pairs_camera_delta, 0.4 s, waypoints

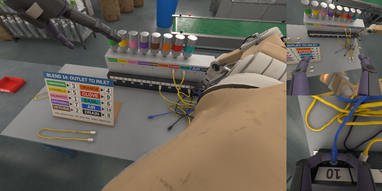R 398 -12 840, 3 49 87, -99 -12 10, 8, tips 0 -13 129, 0 12 131. L -134 -136 298, 33 12 94, 94 3 -33, 126, tips 0 75 146, 0 -74 147. Base. Head -45 52. Camera 706, 0 -61 -79

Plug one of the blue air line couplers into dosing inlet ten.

R: position x=+0 y=-6 z=-1 rotation rx=-1.9 ry=-0.6 rz=-0.1 grip=-8 thumb thumb_x=+0 thumb_y=+19 thumb_z=-13 index index_x=+0 index_y=-29 index_z=-23 | L: position x=+0 y=-1 z=+1 | base forward=+0 left=+0 turn_left=+0.0
